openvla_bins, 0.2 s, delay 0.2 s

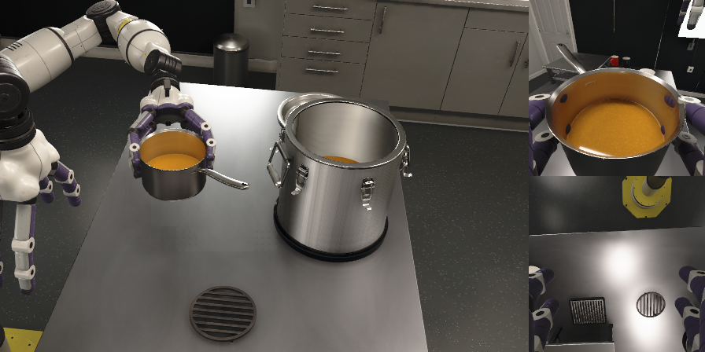R -442 115 1136, -5 77 64, 11 -63 77, 202, tips 29 -117 235, 29 116 235, -29 116 235, -29 -116 235. L -242 -37 1538, 17 84 -51, -98 8 -19, 161, tips 29 91 235, 29 -95 236, -29 -95 234, -29 92 235. Camera 1294, 5 -77 -64

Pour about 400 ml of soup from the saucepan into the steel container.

128 128 128 128 128 128 255 128 128 128 128 128 128 128 128 128 128 128 128 156 101 127 129 118 120 185 128 128 128 128 128 128 128 128 128 128 128 128
